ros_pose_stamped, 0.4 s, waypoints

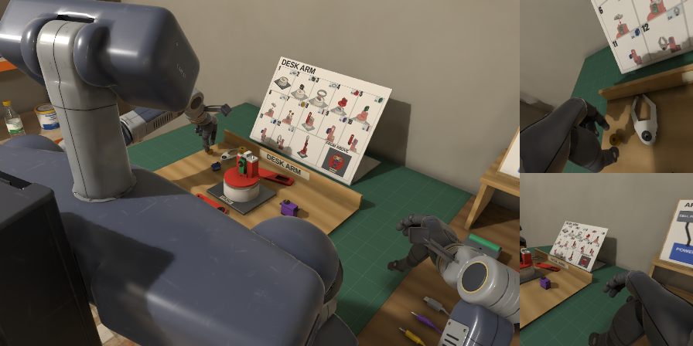R 382 -329 150, 29 53 -80, 94 -3 33, 68, tips 15 5 124, 24 89 125, 6 88 125, -10 40 66, -22 39 59. L 710 298 44, 0 0 -100, -98 -21 0, 17, tips 15 -24 124, 15 -69 125, 7 -43 74, -10 -40 66, -21 -39 59. Base. Camera -221 -310 657, 76 35 -55, 43 -90 3
right_pose: {position: {x: 0.3823, y: -0.3290, z: 0.1504}, orientation: {x: -0.647, y: -0.692, z: -0.310, w: 0.078}}
right_gripper: {position: 0.0679}
right_thumb: {thumb_x: 0.0152, thumb_y: 0.0053, thumb_z: 0.1240}
right_index: {index_x: 0.0242, index_y: 0.0885, index_z: 0.1255}
right_middle: {middle_x: 0.0063, middle_y: 0.0880, middle_z: 0.1252}
right_ring: {ring_x: -0.0099, ring_y: 0.0402, ring_z: 0.0660}
right_little: {little_x: -0.0216, little_y: 0.0393, little_z: 0.0592}
left_pose: {position: {x: 0.7097, y: 0.2982, z: 0.0437}, orientation: {x: 0.778, y: -0.628, z: -0.002, w: 0.001}}
left_gripper: {position: 0.0170}
left_thumb: {thumb_x: 0.0149, thumb_y: -0.0240, thumb_z: 0.1244}
left_index: {index_x: 0.0153, index_y: -0.0690, index_z: 0.1251}
left_middle: {middle_x: 0.0066, middle_y: -0.0431, middle_z: 0.0740}
left_ring: {ring_x: -0.0096, ring_y: -0.0400, ring_z: 0.0660}
left_little: {little_x: -0.0214, little_y: -0.0389, little_z: 0.0592}
base: {forward: 0.0000, left: 0.0000, turn_left: 0.000}

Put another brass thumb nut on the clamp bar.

right_pose: {position: {x: 0.3823, y: -0.3289, z: 0.1504}, orientation: {x: -0.647, y: -0.692, z: -0.310, w: 0.079}}
right_gripper: {position: 0.0682}
right_thumb: {thumb_x: 0.0154, thumb_y: 0.0055, thumb_z: 0.1240}
right_index: {index_x: 0.0242, index_y: 0.0887, index_z: 0.1255}
right_middle: {middle_x: 0.0063, middle_y: 0.0879, middle_z: 0.1252}
right_ring: {ring_x: -0.0099, ring_y: 0.0403, ring_z: 0.0660}
right_little: {little_x: -0.0212, little_y: 0.0391, little_z: 0.0586}
left_pose: {position: {x: 0.7096, y: 0.2979, z: 0.0263}, orientation: {x: 0.778, y: -0.628, z: -0.002, w: 0.000}}
left_gripper: {position: 0.0172}
left_thumb: {thumb_x: 0.0148, thumb_y: -0.0240, thumb_z: 0.1244}
left_index: {index_x: 0.0154, index_y: -0.0694, index_z: 0.1251}
left_middle: {middle_x: 0.0066, middle_y: -0.0431, middle_z: 0.0741}
left_ring: {ring_x: -0.0097, ring_y: -0.0400, ring_z: 0.0655}
left_little: {little_x: -0.0212, little_y: -0.0392, little_z: 0.0593}
base: {forward: 0.0001, left: 0.0000, turn_left: 0.000}
